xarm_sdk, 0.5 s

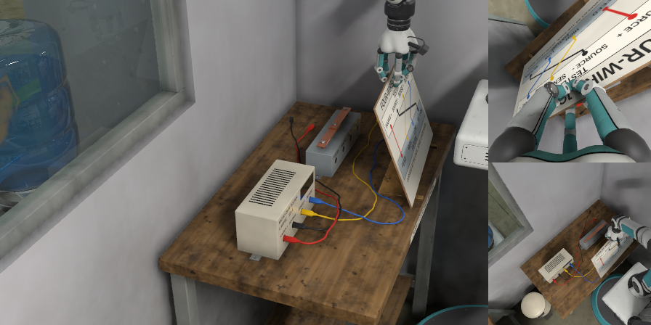R 384 -127 273, -1 0 -100, 100 3 -1, 13, tips 0 -6 147, 11 -4 149, 9 16 147, -9 16 147, -11 -3 148. Base. Camera -12 1611 1069, 38 -77 -51, -91 -42 -5
arm.set_servo_cartesian([384.0, -126.9, 272.7, -179.6, 0.2, 91.6])
arm.set_gripper_position(70)
arm.move_thumb(0.0, -6.4, 146.7)
arm.move_index(11.1, -4.1, 148.6)
arm.move_middle(9.5, 15.7, 146.8)
arm.move_ring(-9.5, 16.3, 147.3)
arm.move_little(-11.5, -2.8, 148.0)
base.move(0.0, 0.0, 0.0)

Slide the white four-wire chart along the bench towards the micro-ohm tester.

arm.set_servo_cartesian([381.5, -56.6, 272.1, -179.4, -0.1, 90.0])
arm.set_gripper_position(0)
arm.move_thumb(0.0, -1.8, 144.3)
arm.move_index(4.1, 0.0, 143.7)
arm.move_middle(7.3, 9.5, 143.7)
arm.move_ring(-7.2, 9.6, 143.7)
arm.move_little(-5.4, -0.5, 144.2)
base.move(-0.1, 0.0, 0.0)
